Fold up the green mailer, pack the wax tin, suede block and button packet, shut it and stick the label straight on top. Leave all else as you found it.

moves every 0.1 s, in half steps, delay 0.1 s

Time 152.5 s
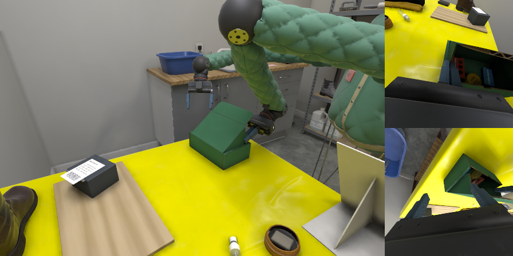C526 R511593487499589454599494486100e601540602 L555608434427544448442500582002e538497392

R503500428541442472500e379460359
R509506426541442472500e389456347 Le498500500
R515508423541444474500e401466340
R532520416539446474500e417488344
R546528414535448476500e431484347
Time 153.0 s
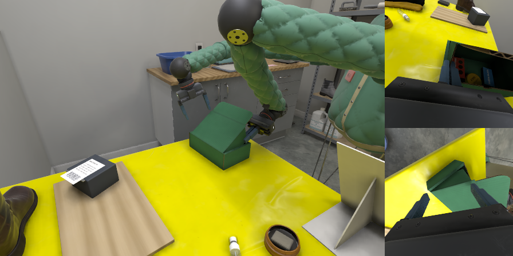C526 R511594469538593499588465532100e571527566 L555608434427544449443500582002e538497393

R549528428527460483500e450458366
R542522452518476489500e469454401
R531522481510488496500e486484449
R520524501e493508480
R510524508
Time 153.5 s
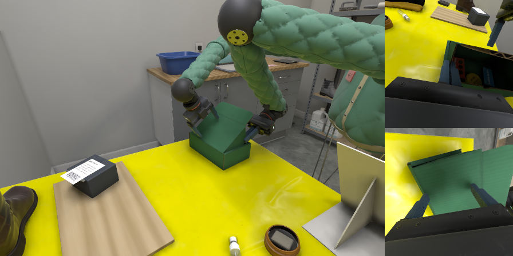C526 R521601453546583532568444547100e559517538 L555608434426544449443500582002e538497393

R504518504
hold
hold
L502496500500500500522
hold
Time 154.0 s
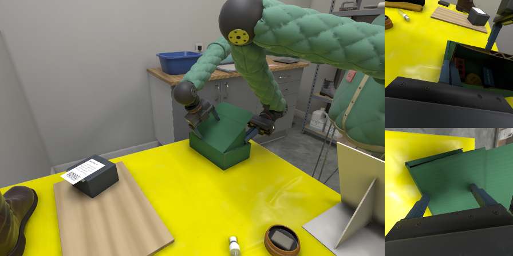C526 R522603453546583532568444547099e559518538 L555609434426544448442500582002e538498393

hold
hold
hold
R504514502500500498500 L508492506e505484514
L519480515502500498500e518460541
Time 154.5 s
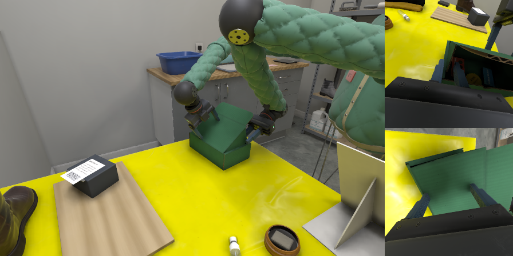C526 R522604453545583532569445547098e559518538 L555608434426544448443500582024e538497393

R506512504 L540462534e536418580
L560442553504500496500e563386609
L561426571506498492500e559394575
L544418580509498486500e536426508
L510416580513498481500
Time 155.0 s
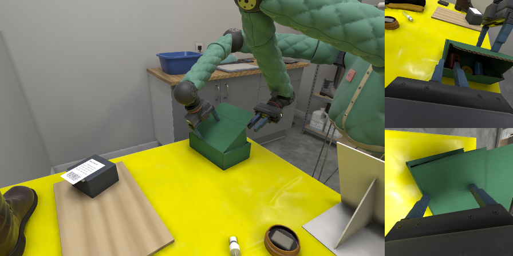C526 R522604453545584531569445547099e559518539 L566597445428548450443500582024e550476413

L469420575515498479500
L445444559513498483500
L435476533510500490500
L448504506504500494500
L466514494502500498500
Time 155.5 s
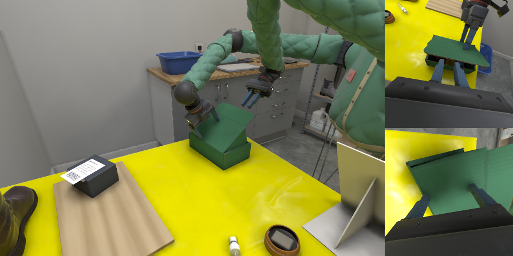C526 R522604453545584531569445547098e560518539 L559581462437563455441500581024e552466401

L486522491
L498530496
L502540498
L502544498
L498548496e485536519
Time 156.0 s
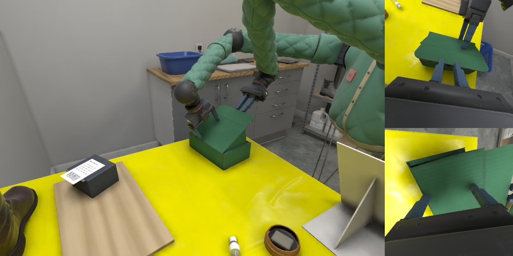C526 R522604453544584530570446548101e560519539 L556587463438564456442500581024e549471400

L496550494
L492548490
L485546487
L481538483e479544487
L477532481e477546475
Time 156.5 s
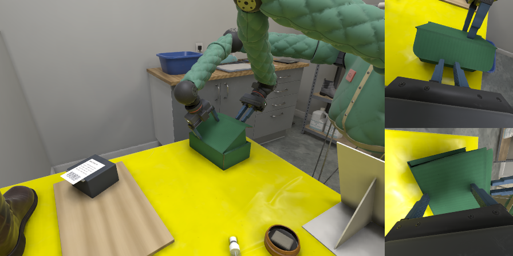C526 R522604453544584530570446548099e560518539 L555601462438565456442500581024e545481405

L471520475e483532469
L467508471
L467498471
L469496473
L477498481
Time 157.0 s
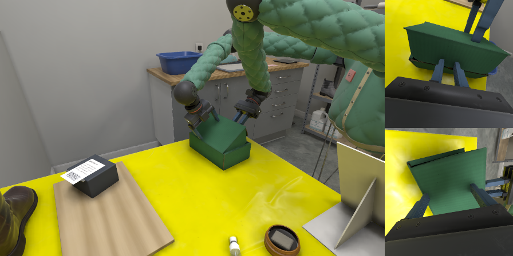C526 R522604453545584531569446548099e560518539 L548605457438565456442500581024e543484398

hold
hold
hold
R508518508494498508500 L504508500500500500503
R508524510485498521500 L508516502500500500503
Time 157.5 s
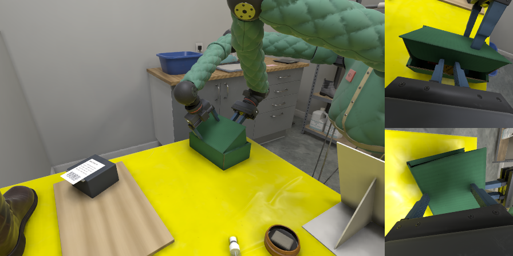C526 R522604453545584531569446548099e560518539 L545605455438564456442500581024e543483395

R511526512481498525500 L508514504500500502503
R508526510483498523500 L510506508
R506520506491500512500 L521488513
R506514504496500506500 L531466517500498498500
R506516504494500510500e507512520 L534440508507498488500
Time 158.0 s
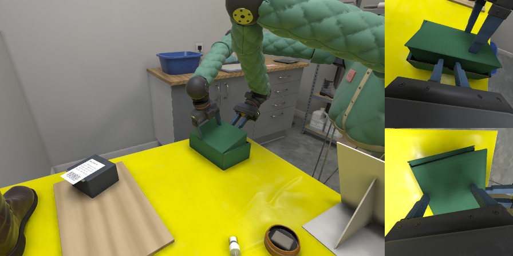C526 R523607454526595518577468555099e564519551 L548606457437564456442499581027e543486399

R506522506487500519500e514510533 L536416498517500477500
R506526504483500523500 L542394494523500471500
R506528504483500525500 L548378494526500465500e522452363
R504528504483502525500 L548374494526500463500
R504524504485502521500 L550370494528500463500
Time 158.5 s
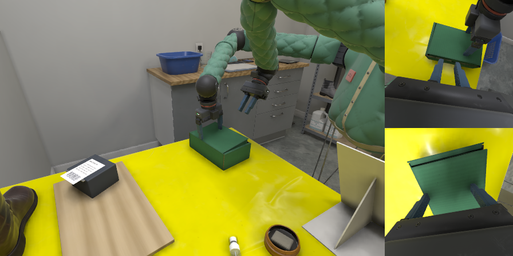C526 R524611455508600506581490558100e569519561 L559583458453582467442500581027e546473377

R504506504 L550374496526500463500
R502480502502500498500 L546380496524500465500e525498389
R500444504504500494500 L536406496519498473500e518502419
R500412510 L526438497513498481500e510508450
R497394522 L516468501508500490500
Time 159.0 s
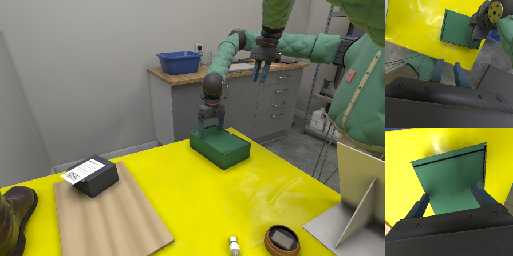C526 R524608456500600500581500558100e572518567 L570553457481597487442500581027e553468346

R495392528e519454517 L508488502
R495414526
R497444518
R498474508
R500490502 L500498500
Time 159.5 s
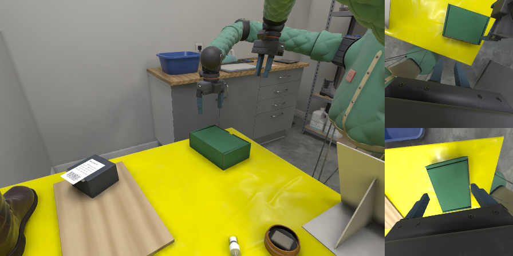C526 R523584461500600500581500558100e578506572 L572549457486599490442500581027e554468342

hold
hold
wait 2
L504498500
L504498498
hold
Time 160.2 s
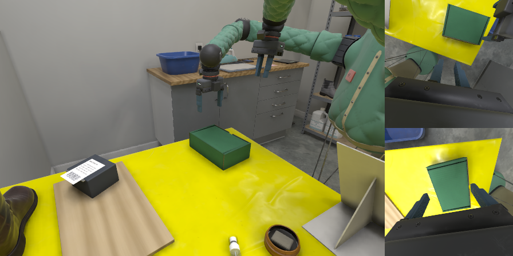C526 R522583462500600500581500558100e578506573 L572549457486599490442500581027e554468343

hold
hold
B500500502
B501498510
B501495521
B502493531
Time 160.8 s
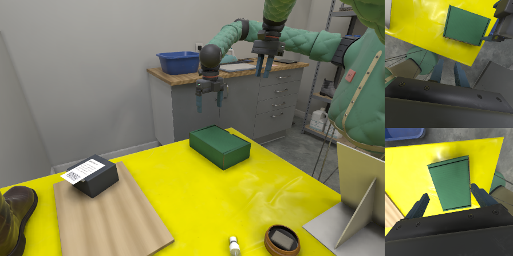C526 R522583459500600500580500560100e576506572 L572549455486598490440500580027e556468341

B503491541
B504489552
B504488559
B505486566
L504498500 B505485572
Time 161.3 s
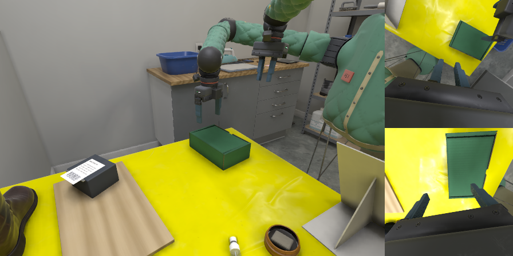C526 R519584429501600500566500575100e548506550 L569549435489599487425500566027e578468320

B505484578
B506483578
B506483579
B506483580
B505484575
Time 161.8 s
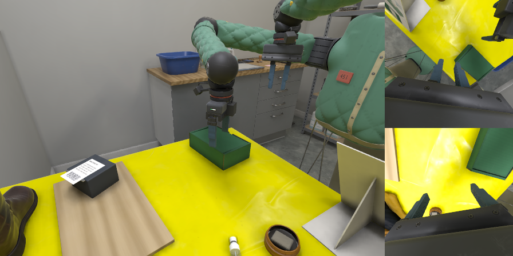C526 R526584391501600500544500590100e524506519 L572549410493599485410500543027e607468303

B505485572
B505486566
B504488558
B504489551
B503491543
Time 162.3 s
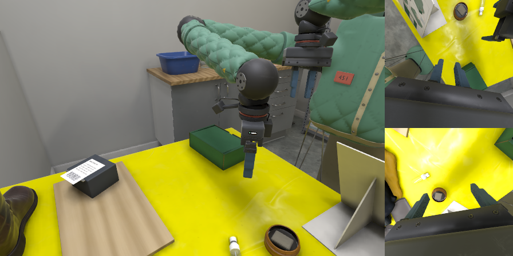C526 R540584358501600500520500598100e506506481 L580549388497599483402500520027e642468293

B502493532
B501495521
B501498510
hold
hold
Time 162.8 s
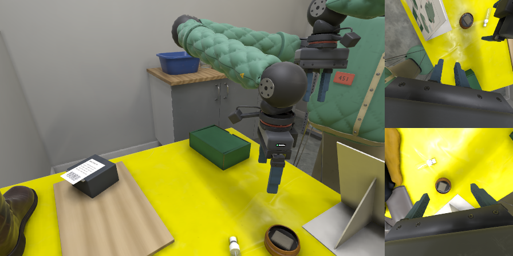C526 R547583348500600500512500599100e502506463 L584549381498599483401500511027e657468291

hold
hold
R482500505504500504460
R458502508510498508460
R424506511519496511460
R397508515525496515460e507496478
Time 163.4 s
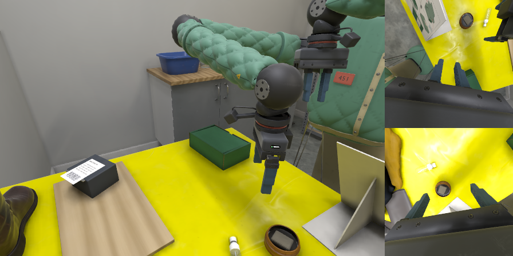C526 R542584349498600504511496599091e502505463 L584549381498599483401500511027e657468291

R381510517529496519467e511488471
R377508518531496521500
R373508520533496523500
R373508520531496523500e514502453
R373508518531494523500e516504449
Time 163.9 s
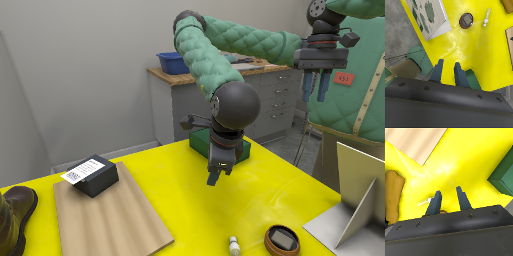C526 R511587353482594530510471595036e504503458 L584549381498599483401500511027e657468291

R373506518531494521500e518508445
R373504516533496523500e519518439
R373504516531496523500e521520435
R373506516531494523500
R371504518533494523500
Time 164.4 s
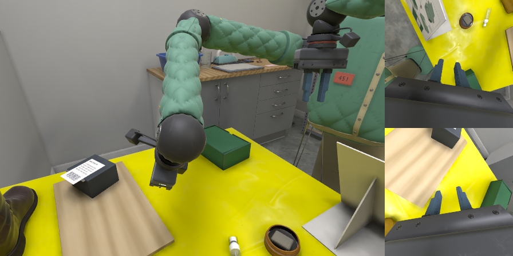C526 R476590358465576554514447584036e508503447 L584549381498599483401500511027e657468291

R375504516533494523500
R376504514531494521500e530556421
R374502514531492523500
R374500514531492523500e529596427
R376502512531494523500e529634433
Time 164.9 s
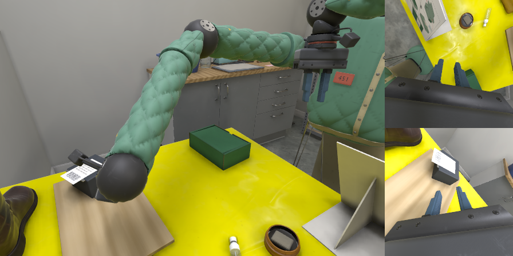C526 R442592363451550572522427565036e514512431 L584549381498599483401500511027e657468291

R388504513529494519500e533648434
R417504514523494515500e537632440
R450500510515496511500e538608452
R476492509508496508500
hold
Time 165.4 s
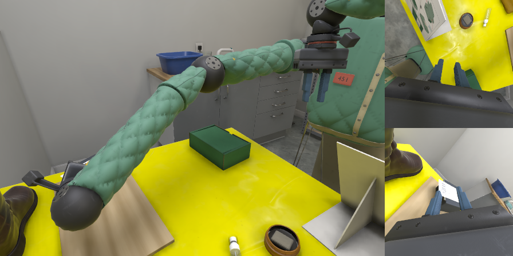C526 R416593365444525579531418549036e518537420 L584549381498599483401500511027e657468291

hold
hold
R504500508
R505506512498500500500
R497528516
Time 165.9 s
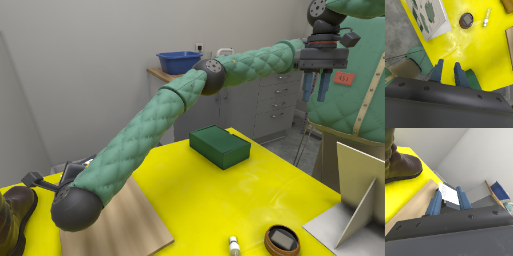C526 R415594366442523578532418548036e518538421 L584549381498599483401500511027e657468291

R487550519e533596468
R473550533e531594475
R464536552
R464518556
R474510549
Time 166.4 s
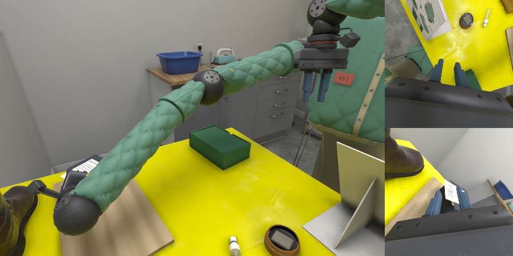C526 R409604373442524578532418548036e518548423 L584549381498599483401500511027e657468291

R484504537
R491500522
R498498510
hold
hold
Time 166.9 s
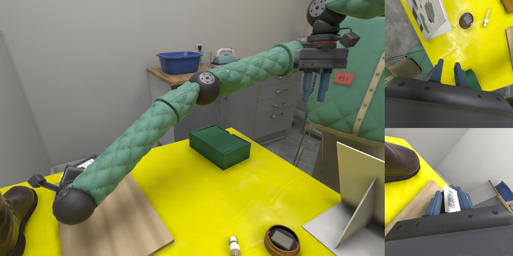C526 R403607380442524578532418548036e515549427 L584549381498599483401500511027e657468291

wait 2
R506496506
R508496504
hold
R508494504
hold
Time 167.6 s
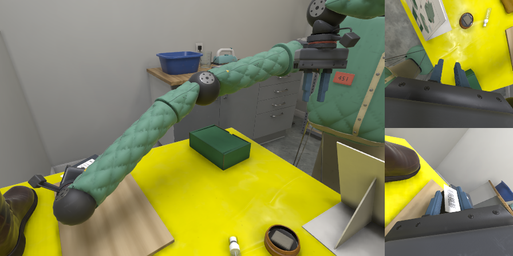C526 R403607380442524578532418548036e515549427 L584549381498599483401500511027e657468291

hold
hold
R506496504500500500464
hold
hold
hold
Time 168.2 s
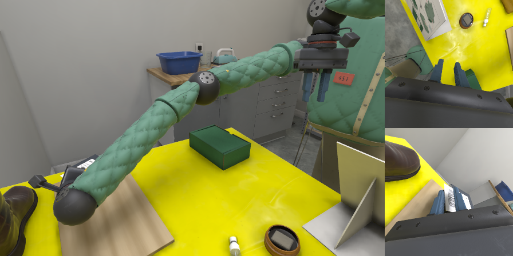C526 R404607380442524578531418548011e515549427 L584549381498599483401500511027e657468291

hold
hold
R502492502
R502470502
R504442506
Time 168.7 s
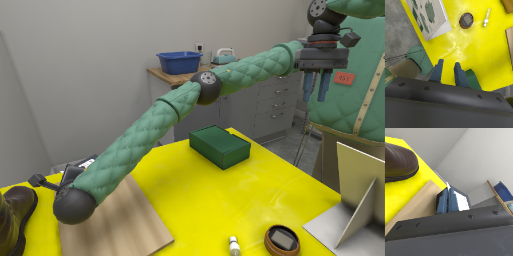C526 R404605380443523579532418547001e516549427 L584549381498599483401500511027e657468291

R509420512
R513416519
R515422519e491456514 Le496512494
R511430516486504505500
R508428506464510510500
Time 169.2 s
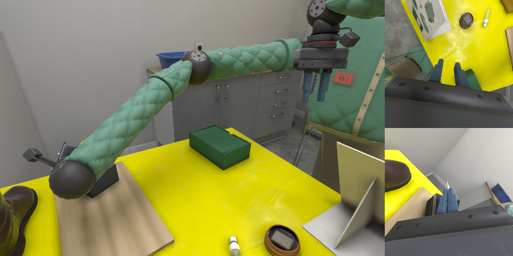C526 R406586383442524578532419549000e508528440 L584549381498598483401500511027e657468291

R506442504460512510500
R504470502478508505500
hold
hold
hold
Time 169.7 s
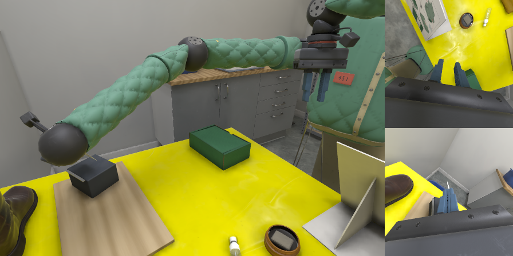C526 R406577383445537575540433562000e506523445 L584549381498598483401500511027e657468291

R516472507472512507500
R531452517443524515500
R545454530431532517500e476474581
R560480539433538513500e474494589
R574500545432542509500e473512607
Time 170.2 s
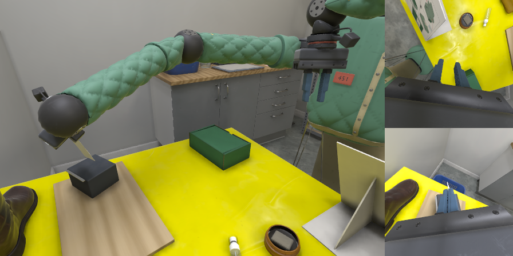C526 R412571386451556567554459574000e502517459 L584549381498599483401500511027e657468291

R582518546436544507500e477528617
R590522552436548505500e480538623
R592520552438550501500e488544625
R592520552442552497500e495546620
R594520552444556493500e501552614
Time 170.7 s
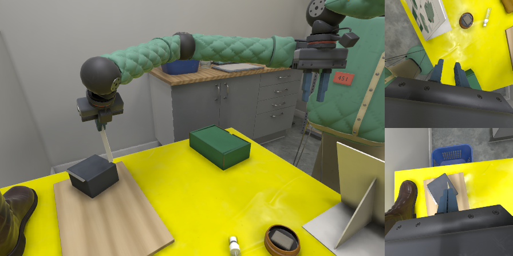C526 R433574398468586540584506555000e496521496 L584549381498599483401500511027e657468291

R596518552447558488500e509548616
R592518550449560484500e515544611 Le496510496
R594518550451562480500e523546615
R592512550453560478500e529540615 L500498500
R594518550455560474500e537538618 L494512510500496500500
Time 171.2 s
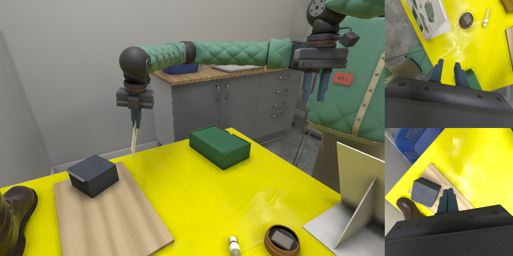C526 R458580411489599505599511499000e500532530 L584548381498599483401500511027e657468291

R594514550455560470500e546528620 L481522523502490502500
R590512548458558466500e551522616 L462542542504482502500
R592512550460558462500e559514617 L444560555506476502500
R590512550460556460500 L435572563506474502500
R590510550460554456500 L433574567508472502500e392544549
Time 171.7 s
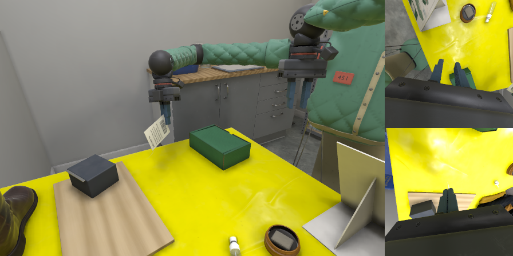C526 R482584424507594466582475449000e515537564 L576558390499599485400499499027e643471297

R592506550462552452500 L433574569508470504500
R594506552466548448500 L433574569506470504500
R592506552467544443500 L435572569506470504500e404554556
R593506554469540439500 L431574569508470504500e409556560
R591506554471536437500 L431572567508472504500e415560560
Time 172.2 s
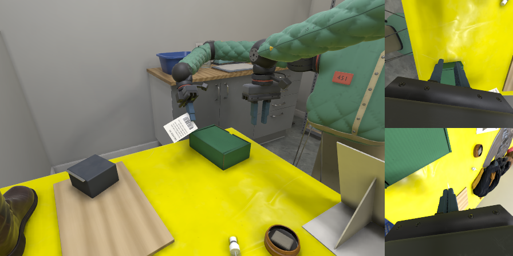C526 R506587438520570431532429437000e538534593 L557579409501600491404499472027e617482311

R591504554471532433500 L431574567508472504500e419564562
R586504552473528435500 L435570565508472504500e427564561
R578504548475526439500e566494547 L439566561506474504500e435562559
R550500534482518459500e547516532 L462540540504482504500e458544540
R527498517489510478500e529532519 L483518521502490502500e477524523
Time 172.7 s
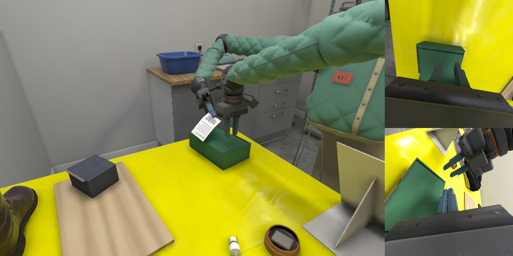C526 R529589451527534410469415458000e560527610 L538599427501600498415500448027e598497327

R518498507495504488500e519536511 L490506508502496502500e488512511
R516498507496502490500e516536509 L492508508502496502500e487518513
R514498507496504490500e518534509 L492508508
R510498506 L496504506500498500500
R506496502500500498500
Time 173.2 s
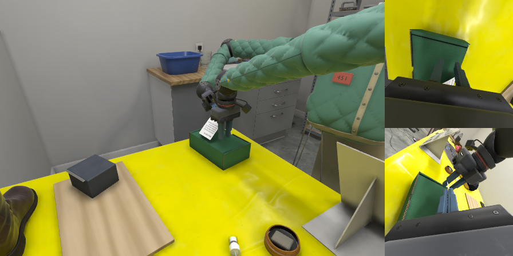C526 R534589455526524406454418466000e569536615 L534603431500600500418500443027e594500331

hold
hold
hold
hold
L504496498
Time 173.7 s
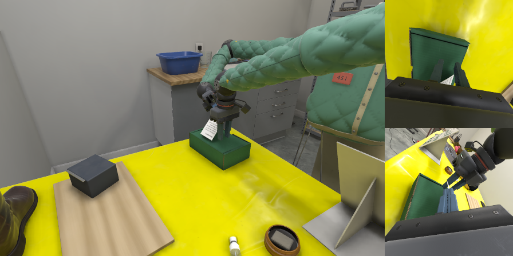C526 R534589455526524406453418467000e569536616 L534603431500600500418500442027e594500331

R502496500 L504496496
R502496498
hold
L504496500
hold
R502504502 L504494502
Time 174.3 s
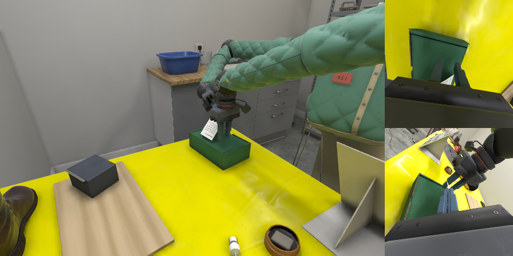C526 R534589455526524406453418466000e569536615 L534603431500600500418500442027e594500330

R502524506e492512494 L508490504500500502500
R506540510e494516496 L510488506
R513542511504500494500e492508496
R517540511508500490500 L498498506
R516538509511500487500 L481504519
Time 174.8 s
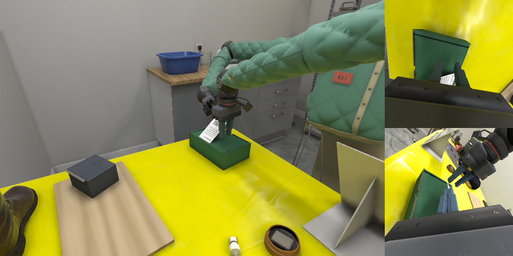C526 R535597456526524406451419466000e569538615 L536602432500600500418500442027e595499330

R512530507510500490500 L464508540
R508520506506500494500 L451512564e451532572
R506510504 L449516572e450534580
L461522562e459534568
R504498500 L476526539
